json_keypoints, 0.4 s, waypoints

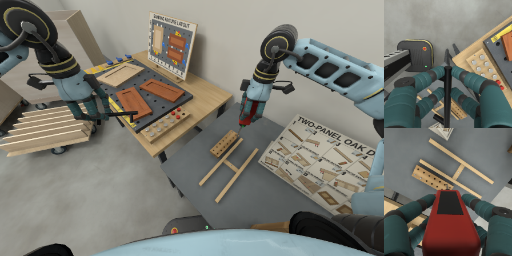R 445 -243 332, -3 0 -100, -94 33 3, 35, tips 19 -24 130, 19 27 131, -19 25 131, -19 -26 130. L 434 243 385, 0 0 -100, 100 2 0, 5, tips 18 10 131, 19 -11 130, -19 -11 130, -19 10 130. Base. Camera 133 -5 664, 62 -7 -78, -10 -99 0
{"right": {"points": [448.3, -243.3, 451.8, 470.5, -252.2, 331.0, 418.9, -234.2, 332.6], "thumb": [18.6, -24.3, 129.9], "index": [18.6, 26.7, 130.6], "middle": [-18.6, 25.2, 130.8], "ring": [-18.6, -25.7, 130.5]}, "left": {"points": [434.0, 243.2, 504.9, 446.4, 243.2, 384.9, 421.4, 242.8, 384.9], "thumb": [18.1, 10.5, 130.5], "index": [18.6, -10.7, 130.2], "middle": [-18.6, -10.9, 130.3], "ring": [-18.6, 10.2, 130.1]}, "base": [0.0, 0.0, 0.000]}

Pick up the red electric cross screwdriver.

{"right": {"points": [447.2, -244.7, 452.8, 462.5, -250.8, 332.3, 424.9, -237.8, 333.5], "thumb": [18.3, 1.7, 119.9], "index": [18.6, -16.2, 106.8], "middle": [-18.6, -16.8, 107.3], "ring": [-18.6, 16.1, 108.3]}, "left": {"points": [432.9, 241.8, 505.9, 443.3, 242.0, 385.9, 422.7, 241.6, 385.9], "thumb": [17.7, -12.0, 119.2], "index": [18.6, 27.5, 100.5], "middle": [-18.6, 28.0, 99.4], "ring": [-18.6, -26.9, 101.6]}, "base": [27.1, 26.8, -0.002]}
